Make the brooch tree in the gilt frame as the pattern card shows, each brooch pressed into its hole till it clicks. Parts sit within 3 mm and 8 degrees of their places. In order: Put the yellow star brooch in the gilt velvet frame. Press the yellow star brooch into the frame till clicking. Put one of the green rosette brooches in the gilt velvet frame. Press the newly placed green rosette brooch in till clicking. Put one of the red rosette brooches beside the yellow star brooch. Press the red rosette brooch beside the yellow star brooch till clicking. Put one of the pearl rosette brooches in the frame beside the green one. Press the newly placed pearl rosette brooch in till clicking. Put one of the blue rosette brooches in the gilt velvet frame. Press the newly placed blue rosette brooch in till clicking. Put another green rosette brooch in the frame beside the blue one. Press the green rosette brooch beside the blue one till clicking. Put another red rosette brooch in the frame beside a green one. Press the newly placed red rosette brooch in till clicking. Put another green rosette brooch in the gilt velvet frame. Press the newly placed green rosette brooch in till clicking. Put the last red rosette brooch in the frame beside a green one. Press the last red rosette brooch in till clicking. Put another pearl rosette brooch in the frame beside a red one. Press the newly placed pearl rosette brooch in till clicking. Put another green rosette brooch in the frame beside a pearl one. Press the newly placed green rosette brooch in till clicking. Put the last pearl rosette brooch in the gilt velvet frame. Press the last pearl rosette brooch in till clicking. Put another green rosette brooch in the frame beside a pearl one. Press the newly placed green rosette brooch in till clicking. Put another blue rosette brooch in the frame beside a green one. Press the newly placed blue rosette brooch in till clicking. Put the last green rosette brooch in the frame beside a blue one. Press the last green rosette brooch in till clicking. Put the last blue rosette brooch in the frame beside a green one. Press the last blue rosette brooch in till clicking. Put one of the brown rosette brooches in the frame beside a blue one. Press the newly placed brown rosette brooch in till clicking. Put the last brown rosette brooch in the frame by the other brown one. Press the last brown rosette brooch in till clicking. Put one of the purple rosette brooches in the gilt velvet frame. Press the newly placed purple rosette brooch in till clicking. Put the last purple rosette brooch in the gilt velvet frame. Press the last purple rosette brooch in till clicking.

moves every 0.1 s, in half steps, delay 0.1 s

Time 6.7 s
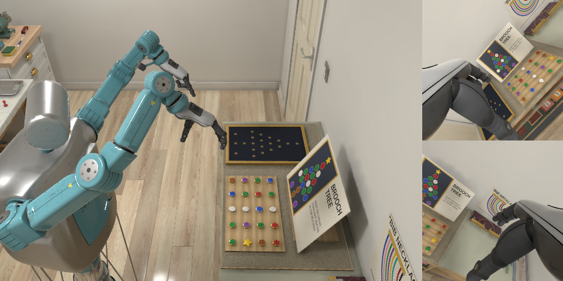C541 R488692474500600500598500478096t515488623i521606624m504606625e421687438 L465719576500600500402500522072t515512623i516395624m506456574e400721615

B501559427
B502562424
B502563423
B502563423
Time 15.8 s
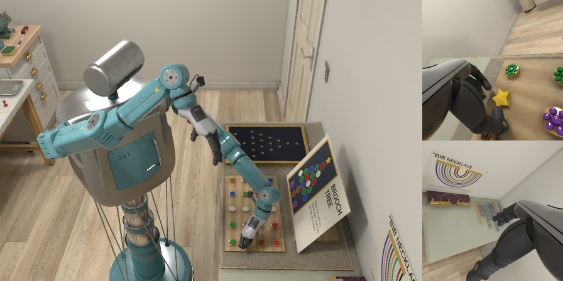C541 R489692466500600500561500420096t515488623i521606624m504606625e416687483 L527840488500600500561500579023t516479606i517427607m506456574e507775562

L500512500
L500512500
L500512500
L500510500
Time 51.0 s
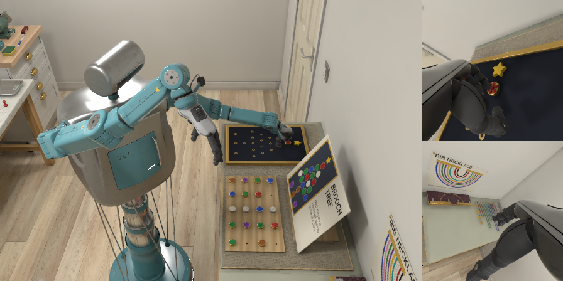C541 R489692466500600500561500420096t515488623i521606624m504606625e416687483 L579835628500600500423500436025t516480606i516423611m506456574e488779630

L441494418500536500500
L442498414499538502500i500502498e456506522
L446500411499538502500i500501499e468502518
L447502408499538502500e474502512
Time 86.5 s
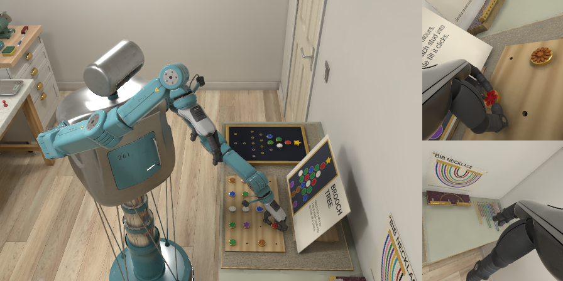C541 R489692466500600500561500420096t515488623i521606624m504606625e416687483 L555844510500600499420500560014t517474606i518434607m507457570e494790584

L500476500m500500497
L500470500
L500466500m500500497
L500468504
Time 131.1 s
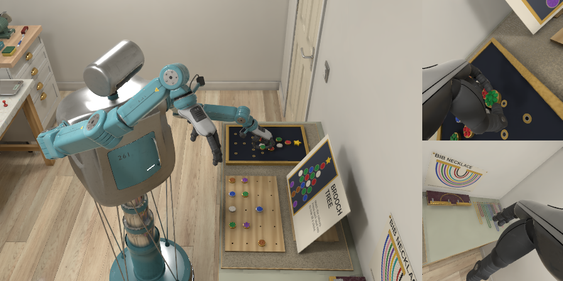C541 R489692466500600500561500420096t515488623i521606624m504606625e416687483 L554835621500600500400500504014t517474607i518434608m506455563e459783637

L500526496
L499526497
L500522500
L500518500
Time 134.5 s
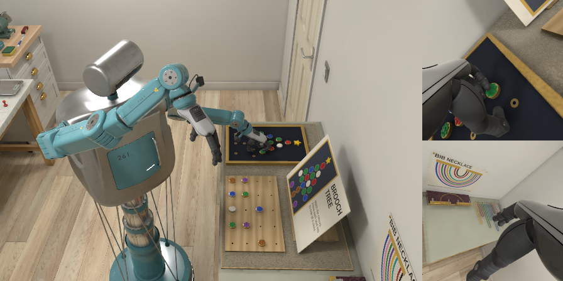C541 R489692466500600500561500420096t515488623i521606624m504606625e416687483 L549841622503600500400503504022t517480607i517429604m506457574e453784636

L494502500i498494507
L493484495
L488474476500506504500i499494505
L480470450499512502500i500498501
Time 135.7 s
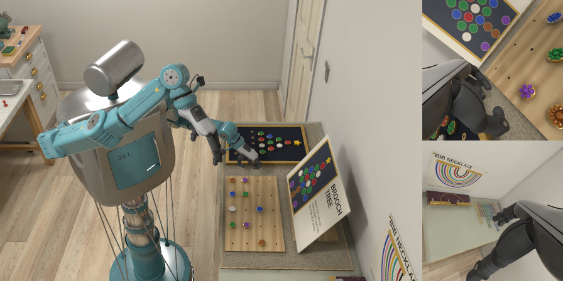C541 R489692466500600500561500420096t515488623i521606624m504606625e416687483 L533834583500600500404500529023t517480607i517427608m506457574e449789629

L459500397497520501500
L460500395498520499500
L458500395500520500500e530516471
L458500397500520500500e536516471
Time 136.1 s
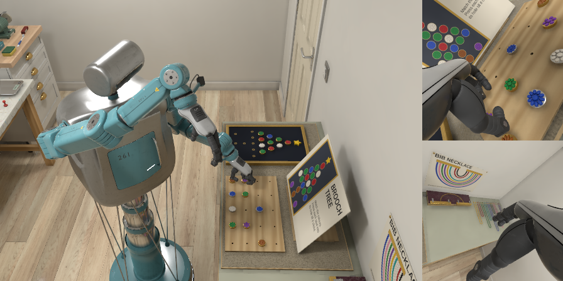C541 R489692466500600500561500420096t515488623i521606624m504606625e416687483 L523834558500600500410500545023t517480607i517427608m506457574e453794621

L459506399499520502500e523520455
L462514402499520502500e512522445
L470522425500516500500e507514458
L480528452498512499500e511506481
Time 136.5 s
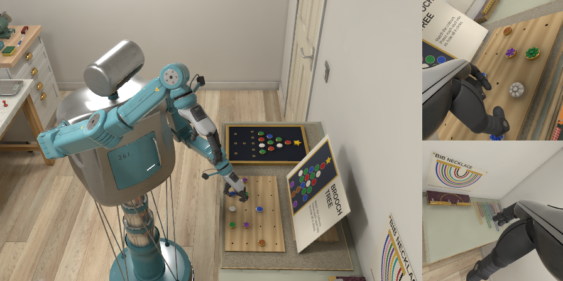C541 R489692466500600500561500420096t515488623i521606624m504606625e416687483 L516835539500600500417500556023t517480607i517427608m506457574e456797613

L491520479e511502498
Le507500503
L500500500499500502500
hold
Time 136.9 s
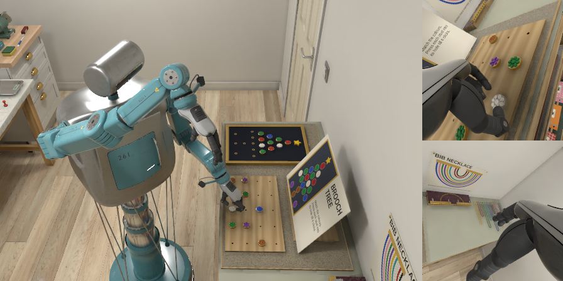C541 R489693466500600500561500420096t515488623i521606624m504606625e416687483 L513839532501600500420500560023t517480607i517427608m506457574e458798611

hold
L501518503t499499500i500503500
L499534504t500497500i501505500
L499530504i501505500
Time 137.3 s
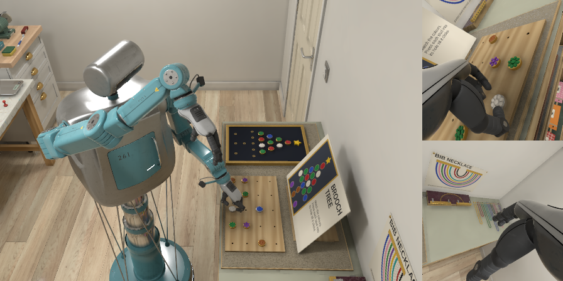C541 R489692466500600500561500420096t515488623i521606624m504606625e416687483 L513841532500600500420500560023t517480607i517427608m506457574e458798611

L500516500t501496500i501505500
L500506500t500496500i500505500
Li500505500
Li500505500
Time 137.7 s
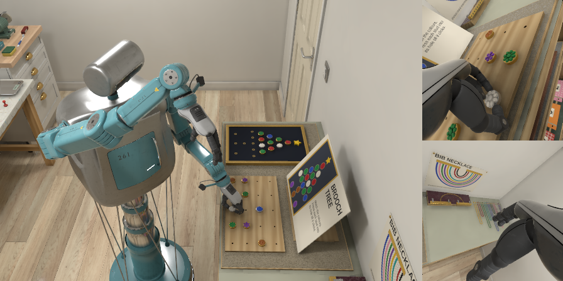C541 R489692466500600500561500420096t515488623i521606624m504606625e416687483 L513844533500600500420500560017t517476607i518433608m506457574e457798611

Lt500500499i500501499
Lt500498499i500503499m500500498
Lt501495498i501505498m500500497
Lm500500497
L500496500t501495498i501506498m500500497
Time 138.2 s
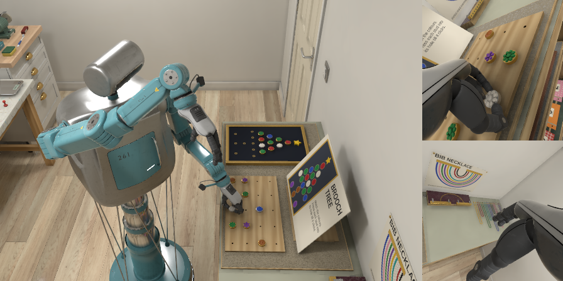C541 R489692466500600500561500420096t515488623i521606624m504606625e416687483 L513844533500600500420500560014t517475606i518434607m506457571e457798611

L500488500m500500497
L500476500i501507498m500500497
L500468500
L500466500t499496498m500500497
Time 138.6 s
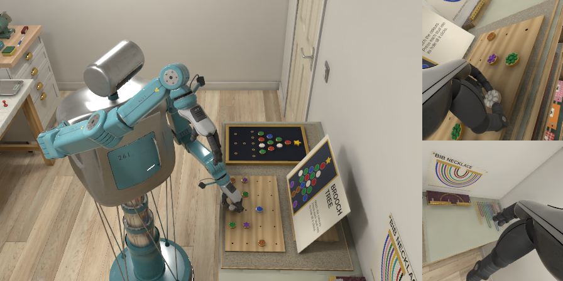C541 R489692466500600500561500420096t515488623i521606624m504606625e416687483 L513841533500600500420500560014t518474606i517434608m506457568e458798611

L500470504
L508476529500496500500
L516482559500492500500m500500497
L521490587500490500500
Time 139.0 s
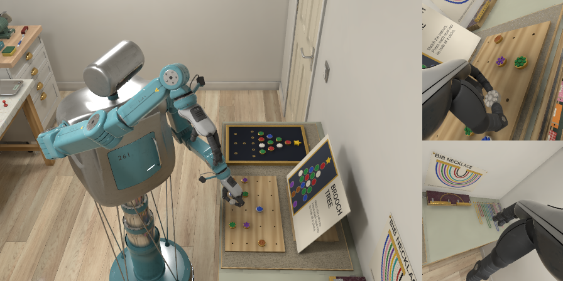C541 R489693465500600500561500420096t515488623i521606624m504606625e416687483 L514835537500600500419500558014t517474606i517434608m506457566e458797613

L524496601500486500500
L527500606500484500500i501507497m500499499
L528500609502486501500
L528500609502486501500
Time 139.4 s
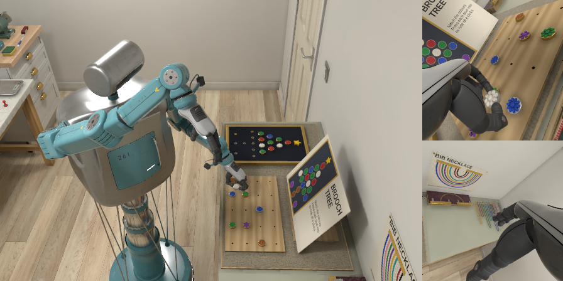C541 R489693466500600500561500420096t515488623i521606624m504606625e416687483 L520834562500600500413500549014t517474606i517434608m506456563e454788631

L528500609501486498500
L526502608501484498500
L526500608500484500500
L527500606500486500500
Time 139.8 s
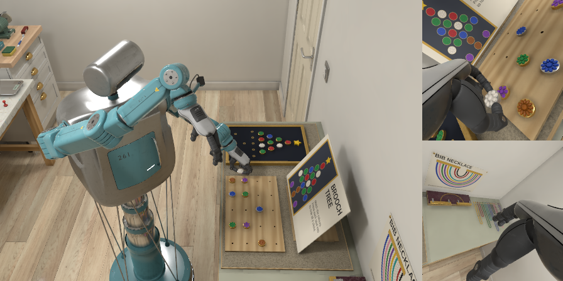C541 R489692466500600500561500420096t515488623i521606624m504606625e416687483 L525834582500600500408500540014t517474606i517434608m506456563e450780640

L528500609502486501500
L528502609502484501500
L528500607501484498500e489466524
L528500607501486498500e481488506
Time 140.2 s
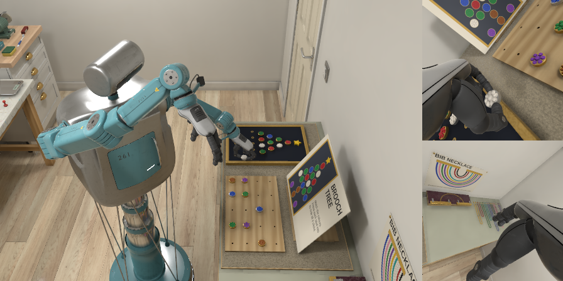C541 R489692466500600500561500420096t515488623i521606624m504606625e416687483 L531834606499600500405500530014t517474607i517434608m506456563e448770649

L526500608502486501500e480508490
L526500608500486500500e485520484
L526502608501486498500e497514490
L526502608503484499500e510508495
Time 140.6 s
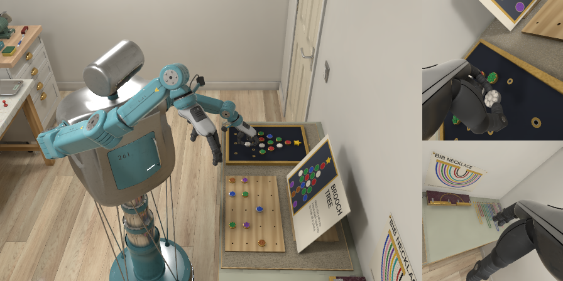C541 R489693465500600500561500420096t515488623i521606624m504606625e416687482 L537834629500600499402500520014t517474607i517434608m506456563e444770648

L527500606502484501500e520506499
L527500606500486500500e528498506
L526502602500486500500
L520506582503488499500
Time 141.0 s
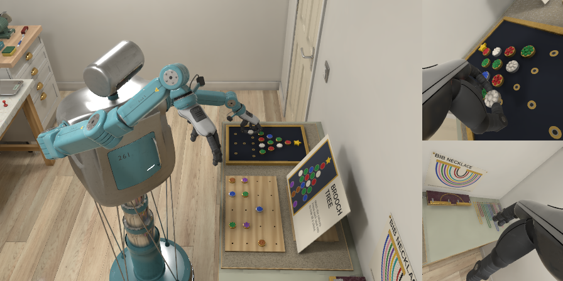C541 R489693466500600500561500420096t515488623i521606624m504606625e416687483 L542834652500600499400500509014t517474607i517434608m506456563e448770648

L514506559503492499500
L508504531
hold
hold
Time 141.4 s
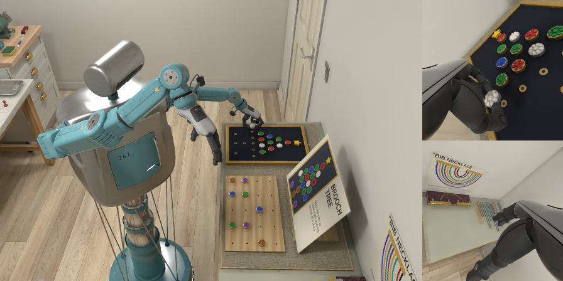C541 R489692466500600500561500420096t515488623i521606624m504606625e416687483 L545835663500600500400500504014t517474607i517434608m506456563e454769650

hold
L500514500
L501526498
L501526498
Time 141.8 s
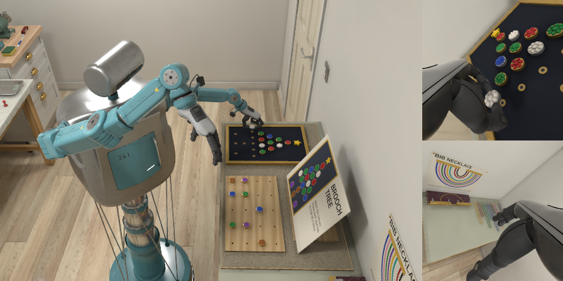C541 R489692466500600500561500420096t515488623i521606624m504606625e416687483 L545837663500600500400500504014t517474607i517434608m506456563e454769649

L501522498
L498518499
L500514500
hold
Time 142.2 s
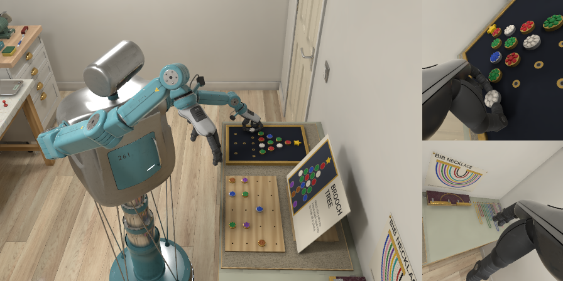C541 R489692466500600500561500420096t515488623i521606624m504606625e416687483 L545842662500600500400500504014t517474607i517434608m506456563e455771648

hold
Lt499497498i502508496m500499500
hold
Lt499498499i501506497
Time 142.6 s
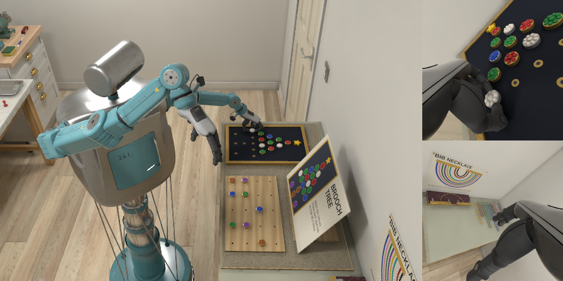C541 R489692466500600500561500420096t515488623i521606624m504606625e416687483 L545842662500600500400500504014t517474607i518434608m506455563e455772648

Lt500499500i500502500m500501500
Lt500501500i499499500m500501500
Li499498500
Lt500502500i499498500
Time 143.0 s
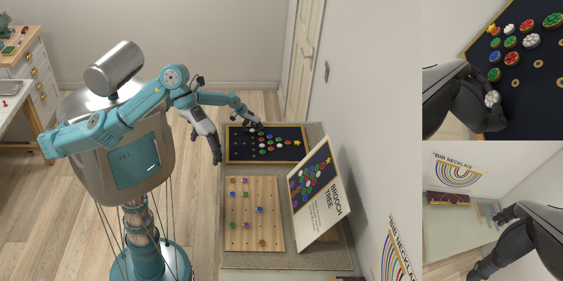C541 R489692466500600500561500420096t515488623i521606624m504606625e416687483 L545842662500600500400500504016t517475607i517433608m506456563e455772648

Lt500503500i500498500
Lt500506500i500494500m500500502
Lt500504499i500495499m500501506
Lm500502507
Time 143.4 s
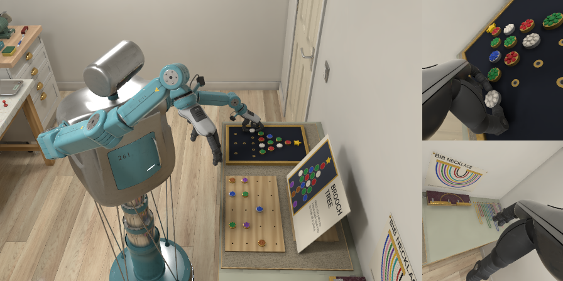C541 R489692466500600500561500420096t515488623i521606624m504606625e416687483 L545842662500600500400500504022t517479607i517428608m506456564e455772648

Lm500501507
Lm500500506
L500492500
L497484501
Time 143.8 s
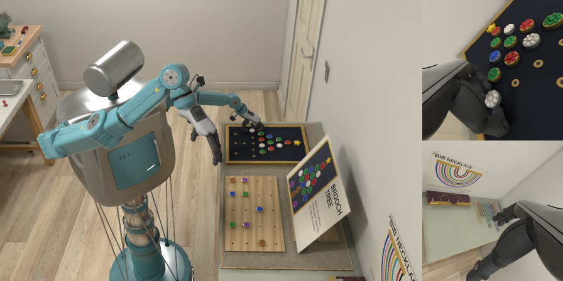C541 R489692466500600500561500420096t515488623i521606624m504606625e416687483 L545842662500600500400500504023t517480606i517426607m506457572e455772648

L484480503
L471482504
L471490504
L480502503
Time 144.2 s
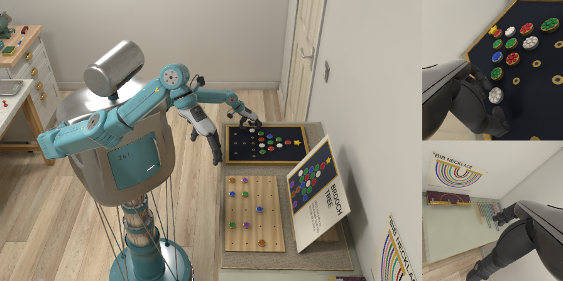C541 R489692466500600500561500420096t515488623i521606624m504606625e416687483 L541838663500600501400500504024t517480606i517426607m506457574e451770649

L490516503
L497524501
L500524500499500502500
L496526499i499499502
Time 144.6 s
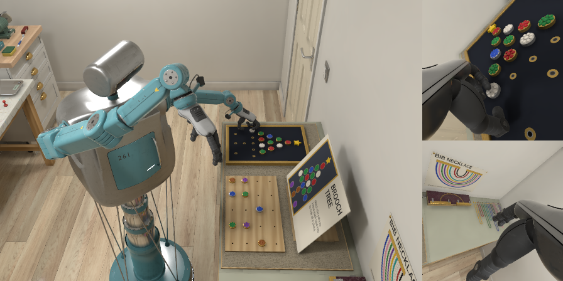C541 R489692465500600500561500420096t515488623i521606624m504606625e416687483 L540840663501600500400501504023t517480606i517428605m506457574e449771648

Li499498504
L494522500
Li499497506
Li498496507
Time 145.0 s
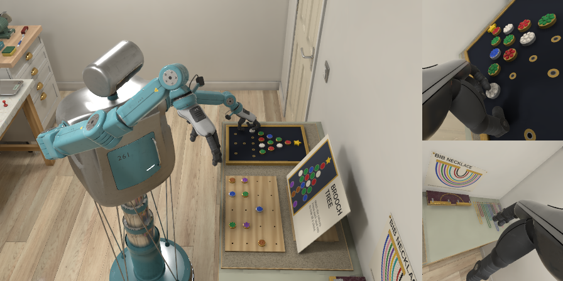C541 R489693465500600500561500420096t515488623i521606624m504606625e416687483 L540841663502600500400502504022t517480606i517429604m506457574e450771648

L494518500
L494502500i498495507
L493484495i498494507
L493474474500504504500i498494505
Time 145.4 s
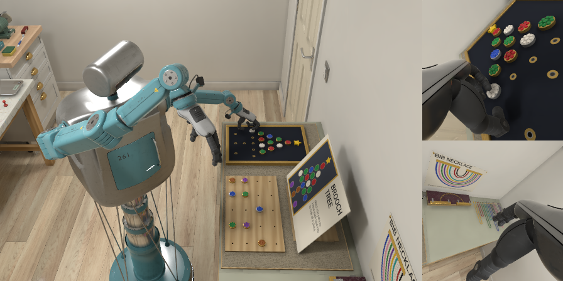C541 R489693465500600500561500420096t515488623i521606624m504606625e416687483 L539839663501600500400501504023t517480606i516428609m506457574e449771648

L490470447499506502500i500498501e473504492
L483476419500510500500i501502496e466524477
L482488399500512500500i501504496e466528472
L482496393500512500500e472520477
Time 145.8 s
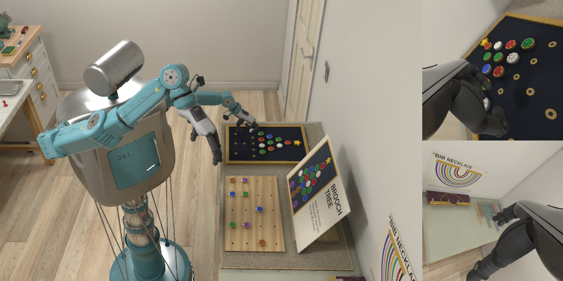C541 R489693466500600500561500420096t515488623i521606624m504606625e416687483 L536834650500600500400500510024t517480606i516425610m506457574e444772647

L483498391500512500500i500501499e478512483
L481500390499512502500
L479500392497512501500
L479500390498514499500
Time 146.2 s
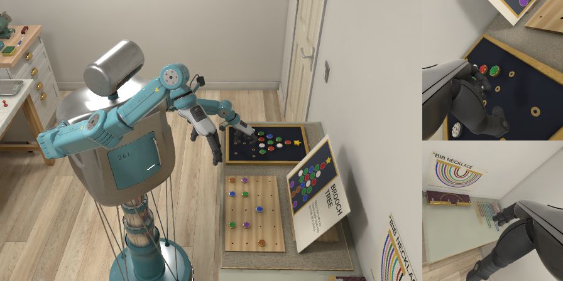C541 R489692466500600500561500420096t515488623i521606624m504606625e416687482 L533834626500600500402500518023t517480606i516427608m506457574e439776642

L481500390500514500500
L481500390500512500500e507516486
L480500392500512500500e521500508
L480500392499514502500e532498512
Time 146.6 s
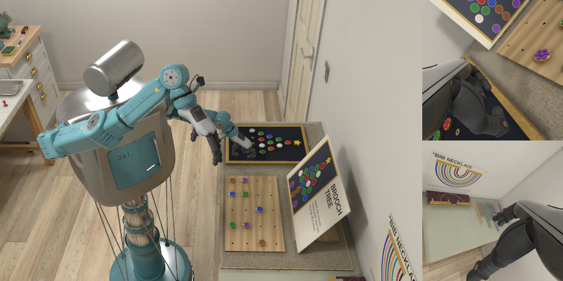C541 R489693465500600500561500420096t515488623i521606624m504606625e416687483 L528834603500600501404500527023t517480606i516427608m506457574e438781636

L480500392497514501500e535510498
L480500392498512499500e530526477
L479500392500512500500e524538458
L481500390499512502500e523542445
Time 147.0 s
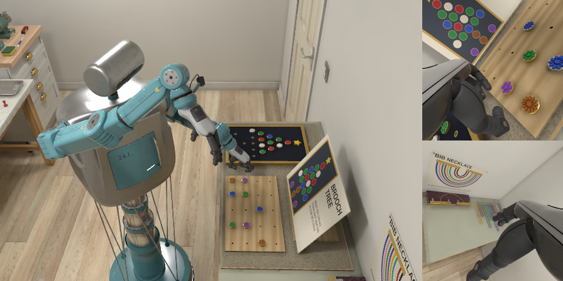C541 R489693466500600500561500420096t515488623i521606624m504606625e416687483 L524834579500600500407500536023t517480606i516427608m506457574e444784635

L481500390499512502500e526540441
L481500390500514500500e543532454
L480500392500514500500e544530452
L480500392497512501500e534532438
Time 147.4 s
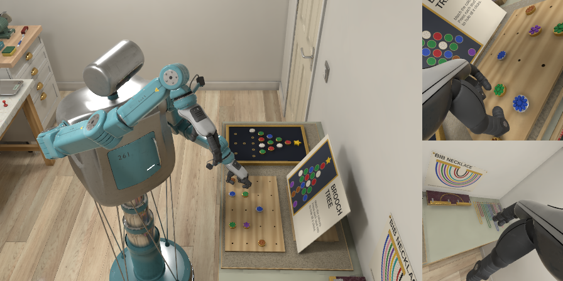C541 R489693465500600500561500420096t515488623i521606624m504606625e416687482 L520834555500600501411500545023t517480606i516427608m506457574e451792624

L480500392497512501500e529530430
L479500390500514500500e545520436
L479500390500512500500e544516433
L482504395500512500500e544512433
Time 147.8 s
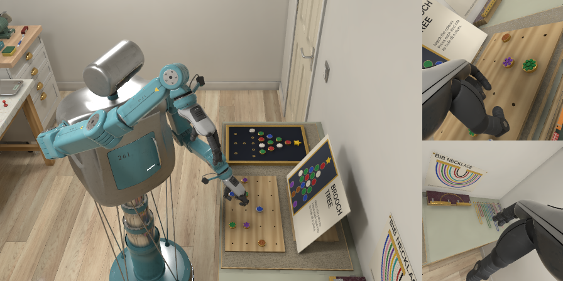C541 R489692466500600500561500420096t515488623i521606624m504606625e416687483 L516834532500600500415500553023t517480606i516427608m506457574e459798609

L482512399498512499500e541508436
L486522424498510499500e525504452
L490528452497508501500
L495518479
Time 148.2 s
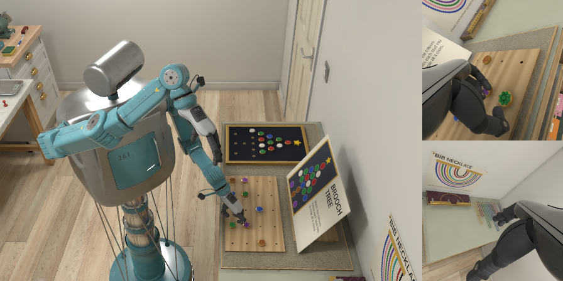C541 R489693465500600500561500420096t515488623i521606624m504606625e416687483 L512838512500600500420500560023t517480606i516427608m506457574e467800595

hold
L500500500500500500500
hold
L500504500t500499501i500503500
L499520502t500496501i501505500
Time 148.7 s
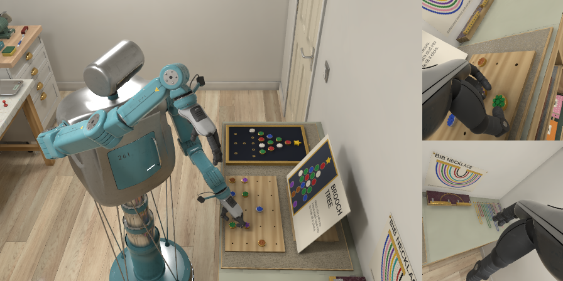C541 R489692466500600500561500420096t515488623i521606624m504606625e416687483 L512839511500600500420500560023t517480606i516427608m506457574e467800594

L497536503t500496500
L497532501t501495500i501505500
L500516500i500505500
L500506500i500505500
